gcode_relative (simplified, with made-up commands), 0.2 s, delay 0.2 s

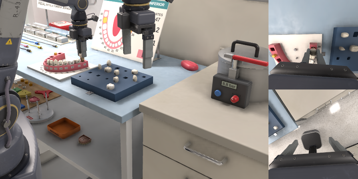R 443 -139 253, 0 1 -100, -12 -99 -1, 110. L 538 463 75, 0 0 -100, 18 -98 0, 22. Base. Camera 34 -781 511, 48 77 -42, 85 -53 -1

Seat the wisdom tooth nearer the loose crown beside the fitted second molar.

T2 G91 G1 X0.1 Y0.3 Z-5.9 A0.0 B0.0 C0.0 S0.0
